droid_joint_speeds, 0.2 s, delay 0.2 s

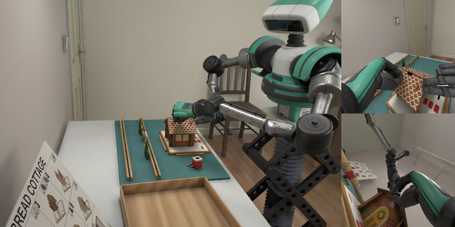R joints 73 52 -124 118 -93 -68 114, 420 -33 944, 88 43 -19, -6 51 86, 12, tips 14 33 124, 23 60 125, 6 61 125, -10 41 64, -22 40 58. L joints 53 49 -60 110 70 -32 24, 495 3 960, -1 -57 -82, -81 49 -33, 0, tips 17 -46 123, 25 -55 126, 5 -47 124, -10 -42 57, -21 -41 52. Torso joints 274. Base. Camera 788 1154 1387, -20 -93 -32, -98 20 5

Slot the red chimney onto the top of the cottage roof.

[0.05, 0.43, 0.26, 0.53, 0.54, 0.80, -0.24, 0.57, -0.003, -0.047, 0.000, 0.000, 0.044, 0.000, 0.000, 0.045, 0.000, 0.000, -0.005, 0.002, 0.000, 0.000, 0.000, 0.06, 0.07, 0.11, -0.38, 1.08, -0.57, -1.28, 0.54, 0.000, 0.024, -0.003, -0.005, -0.029, -0.003, 0.000, -0.028, -0.004, 0.000, 0.000, 0.000, 0.000, 0.000, 0.000, -0.003, 0.000, 0.000, 0.00]
